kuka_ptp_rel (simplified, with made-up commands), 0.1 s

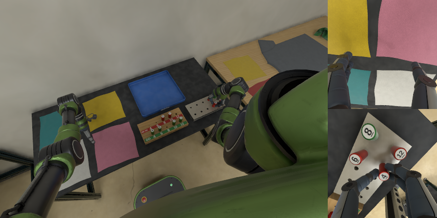R joints 53 21 65 40 -87 86, 444 -582 72, 0 0 -100, -79 -62 0, 12, tips 0 -15 145, 12 14 147, -12 15 146. L joints 0 39 37 0 -116 0, 600 220 85, 0 0 -100, -100 0 0, 126, tips 0 75 145, 12 -74 147, -12 -74 147. Torso joints 816. Base. Camera 96 -31 945, 45 -22 -86, -43 -90 0

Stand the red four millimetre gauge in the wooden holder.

R: PTP_REL {A1 0.03, A2 -0.16, A3 0.90, A4 -0.02, A5 -0.58, A6 0.45}
R: GRIP(0.0)
